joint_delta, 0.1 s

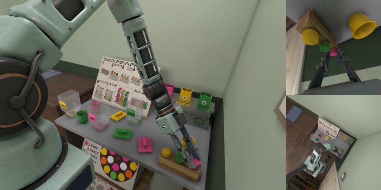R joints -6 52 -25 121 -62 28 -26, 353 -300 81, -18 -67 -72, 97 -26 -1, 31. Torso joints 388. Base. Camera -32 -270 506, 80 37 -48, 45 -89 5

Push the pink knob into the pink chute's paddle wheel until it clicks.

R501493500503501503495470
